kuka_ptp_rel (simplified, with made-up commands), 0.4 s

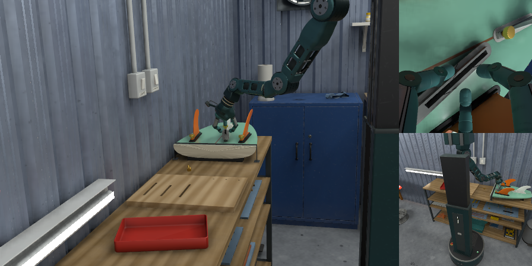R joints 38 30 61 19 -60 87, 520 -378 129, 9 -57 -82, -79 -54 28, 36, tips 0 -26 152, 23 13 153, -23 13 152. Torso joints 835. Base. Camera 202 1680 587, 21 -95 -22, -98 -20 -4

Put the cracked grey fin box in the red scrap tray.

PTP_REL {A1 -0.08, A2 0.55, A3 -3.72, A4 0.62, A5 2.99, A6 -1.17}
GRIP(26.4)
SET_thumb({thumb_x 0.0, thumb_y 5.1, thumb_z -0.2})
SET_index({index_x -5.2, index_y -3.5, index_z -0.1})
SET_middle({middle_x 3.7, middle_y -2.3, middle_z -0.1})
